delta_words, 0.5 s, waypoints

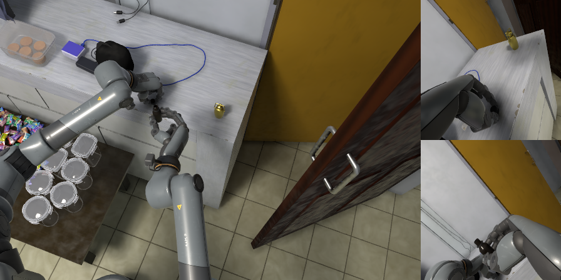R -97 878 488, -56 20 80, 82 0 58, 15, tips 16 29 123, 25 61 125, 6 60 125, -14 42 57. L -147 1071 659, 0 100 0, -81 0 -58, 3, tips 15 -33 123, 25 -60 124, 6 -44 67, -13 -40 59. Camera 1904, 4 90 43, 100 -4 0

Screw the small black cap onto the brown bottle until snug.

R right 0 close 15t506542479i498476489m500480489r500499501 L right 6 up 69 near 23 tipnear 2 tipleft 1 close 3t504488497i499512496m500499496r500499498
